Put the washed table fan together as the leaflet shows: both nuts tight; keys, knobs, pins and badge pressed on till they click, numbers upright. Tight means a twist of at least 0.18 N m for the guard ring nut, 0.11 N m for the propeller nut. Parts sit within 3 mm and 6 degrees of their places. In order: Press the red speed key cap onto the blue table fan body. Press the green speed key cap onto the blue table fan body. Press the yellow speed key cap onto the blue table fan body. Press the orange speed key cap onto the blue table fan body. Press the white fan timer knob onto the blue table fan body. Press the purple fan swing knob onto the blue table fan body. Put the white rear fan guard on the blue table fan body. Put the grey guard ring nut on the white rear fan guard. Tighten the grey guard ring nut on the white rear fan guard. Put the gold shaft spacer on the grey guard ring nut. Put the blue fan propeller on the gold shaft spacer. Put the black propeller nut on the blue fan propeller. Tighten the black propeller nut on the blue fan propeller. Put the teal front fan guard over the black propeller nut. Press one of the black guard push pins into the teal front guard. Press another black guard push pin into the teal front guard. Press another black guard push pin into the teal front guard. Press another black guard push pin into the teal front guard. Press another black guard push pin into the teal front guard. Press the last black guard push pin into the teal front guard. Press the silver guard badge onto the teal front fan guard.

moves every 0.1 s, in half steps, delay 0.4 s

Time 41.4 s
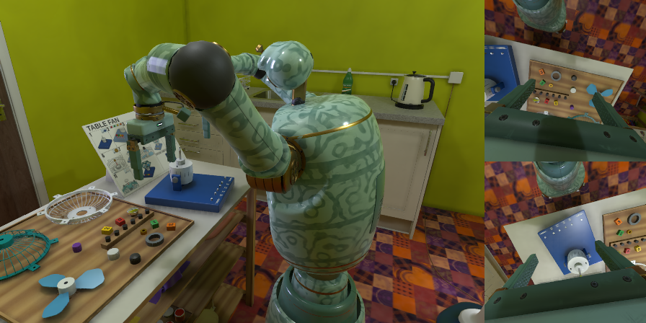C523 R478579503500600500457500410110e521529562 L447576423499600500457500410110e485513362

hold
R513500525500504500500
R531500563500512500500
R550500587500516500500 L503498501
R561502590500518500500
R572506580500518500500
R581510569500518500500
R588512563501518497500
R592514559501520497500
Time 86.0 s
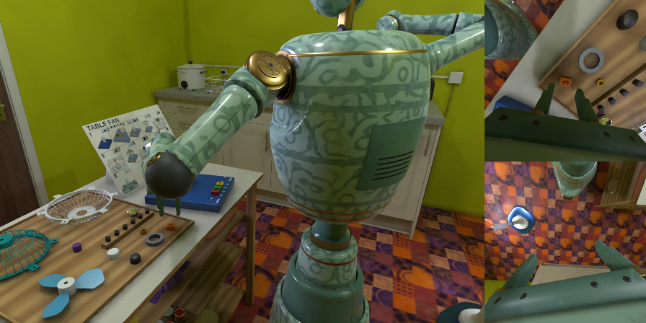C523 R633546548500600500401500513110e691496504 L444629453500600500400500490040e465563384

L497548499
L497552499e519532511
L500540500e518528509
L502524499
hold
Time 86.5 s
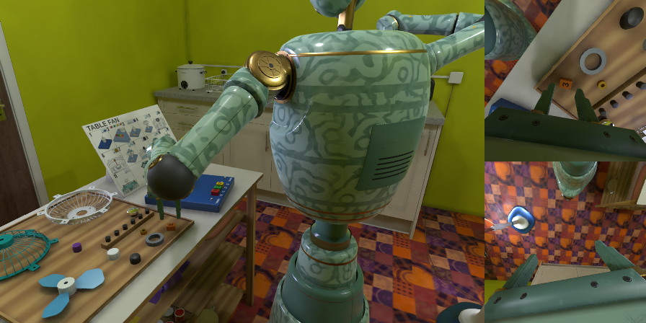C523 R633546549500600500401500513110e691496504 L444635453500600500400500490040e466566385

hold
L500498500500498500460
hold
L500498500500500500500
hold
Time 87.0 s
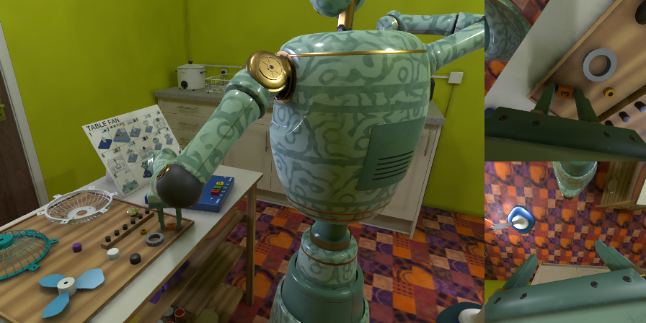C523 R633546549500600500401500513110e691496504 L444641453500600500400500490040e469569387

L500500500
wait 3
L500476500
L501452502500502500500
L505434506500512500500
L510432515499524498500
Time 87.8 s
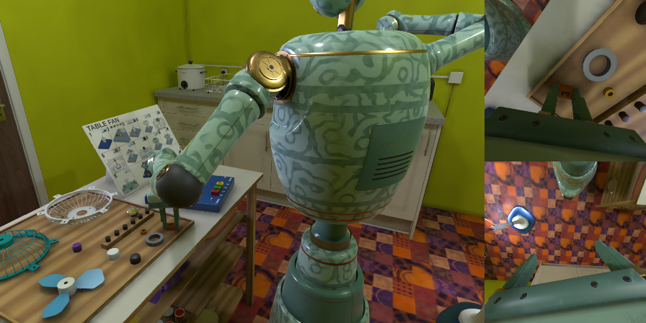C523 R633546549500600500401500513110e691496504 L444640453500600500401500490026e469569387

L516452528499544498500e465476515
L522478540500562500500e469494527
L526490547500572500500e469500536
L526492547502572499500e468498538
L526492547502572499500e472504538
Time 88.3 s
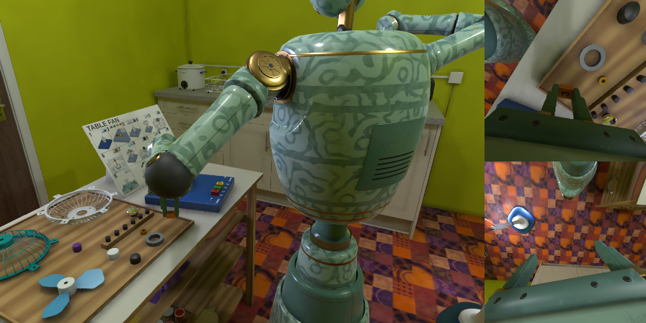C523 R633546548500600500401500513110e691496504 L445628455500600500400500498026e463562385

L528492547502572499500e479512542
L528490547502572499500e484518544
L526490547502570499500e488522544
L526492547502572499500e494528546
L526492547502572499500e497530548
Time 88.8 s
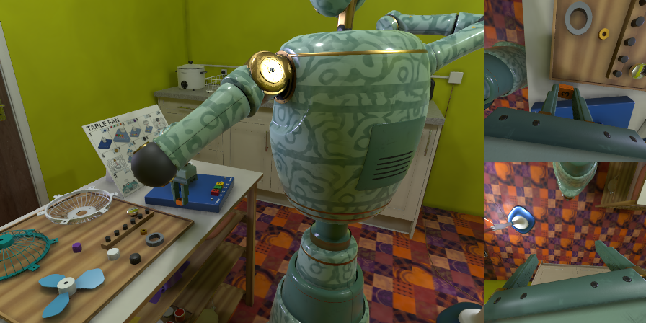C523 R633546549500600500401500513110e691496504 L451625466500600500418500557026e455561395

L529492548502572499500e500530549
L528492547501570502500e501528551
L526492547501572502500e504528552
L526492547502572499500e504526552
L526490547502572499500e505524551
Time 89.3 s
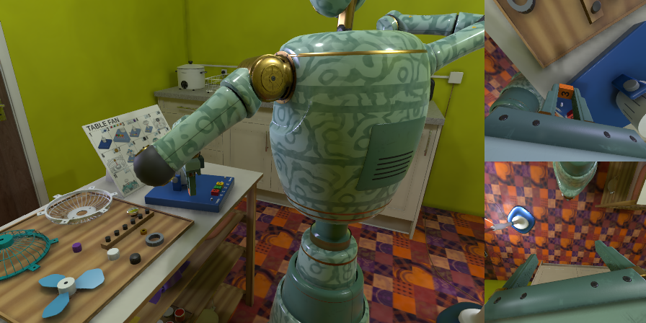C523 R633546549500600500401500513110e691496504 L459622480500600500478501598026e452569410

L527492545502570499500e508522552
L527492545503570501500e509520554
L528492547503570501500e511520553
L526490547503572501500e513518556
L526490547500572500500e514516555
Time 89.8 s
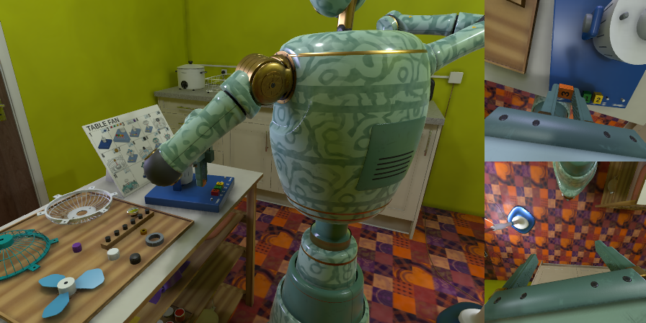C523 R633546549500600500401500513110e691496504 L466620493500600500543500590026e453576424

L526492547500572500500e516514555
L526492547502572499500e518512554
L527492545503572501500e519512551
L526494543503568501500e513504549
L521508538502558499500e511502539
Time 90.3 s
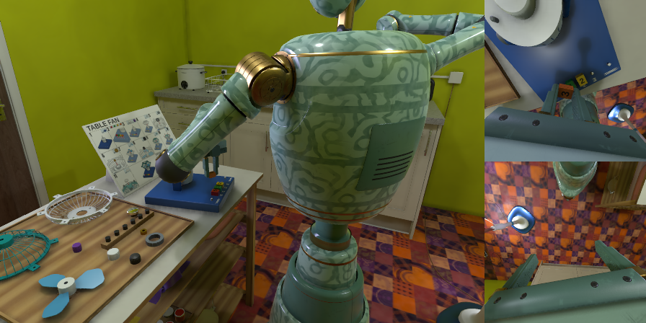C523 R633546549500600501401500513110e691496504 L473618505500600499590500544026e457580439

L515522530502544499500e520510526
L510528515502524499500e524518508
L504524503e519516497
L499512498501502502500e509508496
hold
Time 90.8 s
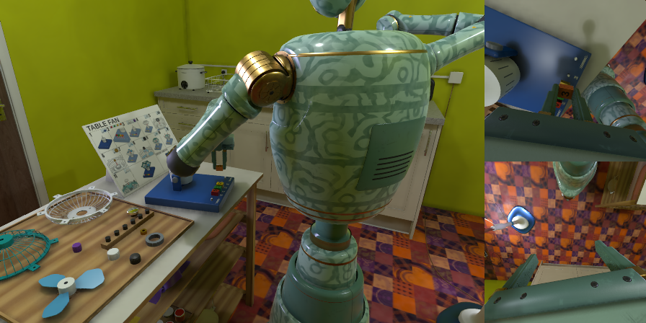C523 R633546549500600500401500513110e691496504 L479619517500600500599500486026e461582450

hold
L502500499
L502504499
L502518499
L502534499
